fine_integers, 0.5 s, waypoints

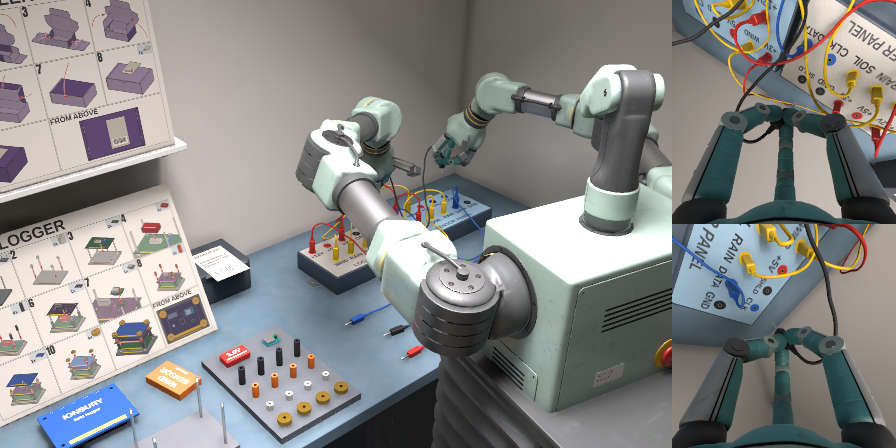R 764 -251 165, 53 12 -84, 76 38 53, 3, tips 0 -5 143, 11 3 146, -11 3 145. L 712 -29 163, 45 -23 -86, -81 31 -50, 5, tips 0 8 144, 11 -4 144, -11 -3 145. Base. Camera -603 701 910, 78 -38 -49, -44 -90 0
76449,-25065,16479,14533,22525,5610,282,0,-489,14285,1110,287,14571,-1137,343,14547,71248,-2931,16278,-15782,23254,-6611,477,0,757,14401,1102,-381,14428,-1141,-342,14500,0,0,0

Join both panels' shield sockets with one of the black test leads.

77793,-24233,11767,16083,20366,7606,0,0,-234,14144,-749,-63,13511,663,-57,13548,72843,-3703,11472,-15900,21641,-8692,0,-50,726,14342,-597,-246,13541,846,-31,13400,-2,-2,0
